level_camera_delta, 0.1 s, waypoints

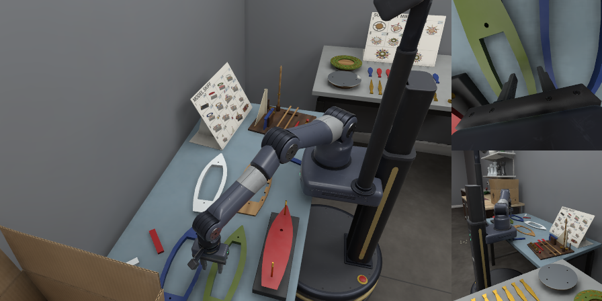R -88 1008 602, 0 100 0, -96 0 27, 44. Base. Camera 1788, -3 64 77, 100 4 0

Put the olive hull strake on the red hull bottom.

R500521499500500500500 B500500500
